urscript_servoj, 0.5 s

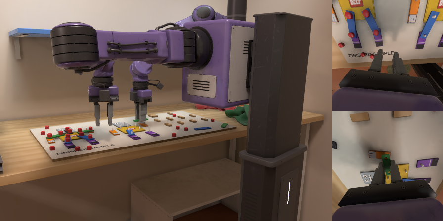R joints 121 -14 44 85 -27 -57 -3, 439 84 47, 0 0 -100, -100 8 0, 19. L joints 86 93 86 138 52 102 -11, 339 321 85, 0 0 -100, -42 -91 0, 30. Torso joints 718. Base. Camera -518 834 321, 72 -67 -19, -68 -73 1
servoj([2.1151, -0.2472, 0.7758, 1.4845, -0.4697, -1.0014, -0.0504]) # right
rq_move(204) # right
servoj([1.4932, 1.6204, 1.5039, 2.4105, 0.9108, 1.7753, -0.1878]) # left
rq_move(174) # left
set_torso([0.718])
set_base([0.000, 0.000, 0.0000])

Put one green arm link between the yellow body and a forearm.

servoj([2.0955, -0.2627, 0.7679, 1.4689, -0.4778, -0.9918, -0.0573]) # right
rq_move(255) # right
